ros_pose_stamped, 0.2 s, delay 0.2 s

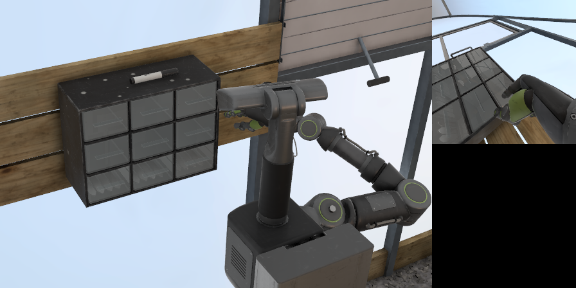R 463 -150 1209, 73 36 -58, 34 54 77, 16, tips 16 29 113, 18 72 113, 6 50 71, -12 46 64, -26 44 58. Camera -936 733 2187, 72 -43 -54, -49 -87 4
pose: {position: {x: 0.4629, y: -0.1499, z: 1.2089}, orientation: {x: 0.333, y: 0.825, z: 0.342, w: 0.303}}
gripper: {position: 0.0162}
thumb: {thumb_x: 0.0161, thumb_y: 0.0285, thumb_z: 0.1134}
index: {index_x: 0.0178, index_y: 0.0721, index_z: 0.1132}
middle: {middle_x: 0.0064, middle_y: 0.0498, middle_z: 0.0708}
ring: {ring_x: -0.0119, ring_y: 0.0460, ring_z: 0.0638}
little: {little_x: -0.0262, little_y: 0.0442, little_z: 0.0584}

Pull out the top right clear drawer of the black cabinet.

pose: {position: {x: 0.4756, y: -0.1120, z: 1.2465}, orientation: {x: 0.218, y: 0.808, z: 0.412, w: 0.359}}
gripper: {position: 0.0163}
thumb: {thumb_x: 0.0162, thumb_y: 0.0282, thumb_z: 0.1134}
index: {index_x: 0.0177, index_y: 0.0723, index_z: 0.1133}
middle: {middle_x: 0.0064, middle_y: 0.0498, middle_z: 0.0712}
ring: {ring_x: -0.0119, ring_y: 0.0460, ring_z: 0.0642}
little: {little_x: -0.0262, little_y: 0.0445, little_z: 0.0580}
